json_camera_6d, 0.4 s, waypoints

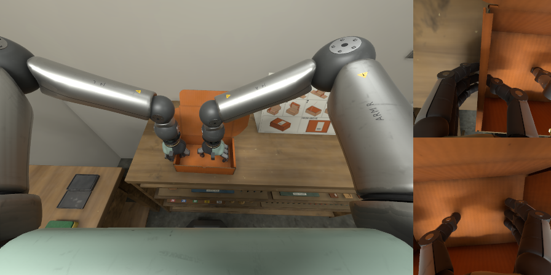R 32 85 656, 4 47 88, 100 2 -6, 83, tips 0 -51 145, 23 50 147, 0 50 147, -23 50 146. L -130 84 642, -2 49 87, 100 6 -2, 4, tips 0 11 141, 23 -11 145, 0 -11 145, -23 -10 145. Base. Head 0 53. Camera 596, 0 -60 -80
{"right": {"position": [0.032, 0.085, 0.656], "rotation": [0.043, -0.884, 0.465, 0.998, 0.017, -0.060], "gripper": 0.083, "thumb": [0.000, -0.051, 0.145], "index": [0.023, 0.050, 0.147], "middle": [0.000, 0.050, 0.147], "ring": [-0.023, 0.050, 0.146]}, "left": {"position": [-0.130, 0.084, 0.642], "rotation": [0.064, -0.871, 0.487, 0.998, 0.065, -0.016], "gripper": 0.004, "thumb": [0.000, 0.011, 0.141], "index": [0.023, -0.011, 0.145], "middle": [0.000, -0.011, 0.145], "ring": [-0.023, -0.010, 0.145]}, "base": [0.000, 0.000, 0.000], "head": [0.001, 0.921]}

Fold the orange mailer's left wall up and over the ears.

{"right": {"position": [0.032, 0.093, 0.665], "rotation": [0.049, -0.889, 0.454, 0.999, 0.036, -0.037], "gripper": 0.087, "thumb": [0.000, -0.054, 0.145], "index": [0.023, 0.050, 0.147], "middle": [0.000, 0.050, 0.147], "ring": [-0.023, 0.046, 0.149]}, "left": {"position": [-0.129, 0.092, 0.653], "rotation": [0.061, -0.871, 0.488, 0.995, 0.092, 0.040], "gripper": 0.001, "thumb": [0.000, -0.005, 0.134], "index": [0.023, 0.000, 0.141], "middle": [0.000, -0.002, 0.141], "ring": [-0.023, 0.001, 0.141]}, "base": [0.000, 0.000, 0.000], "head": [0.001, 0.921]}
